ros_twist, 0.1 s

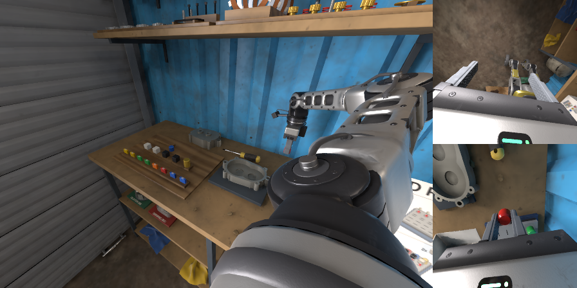R 128 -717 127, 0 1 -100, -1 -100 -1, 26. L 339 301 354, 0 0 -100, 0 -100 0, 110. Base. Head -58 32. Camera 87 -76 507, 45 -72 -53, -85 -53 0

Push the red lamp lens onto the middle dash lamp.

right_twist: {linear: {x: -0.057, y: -0.035, z: -0.003}, angular: {x: 0.00, y: 0.00, z: 0.00}}
right_gripper: {position: 0.000}
left_twist: {linear: {x: 0.000, y: 0.000, z: 0.000}, angular: {x: 0.00, y: 0.00, z: 0.00}}
left_gripper: {position: 0.110}
cmd_vel: {linear: {x: 0.000, y: 0.000}, angular: {z: 0.00}}
head: {pan: 0.00, tilt: 0.00}
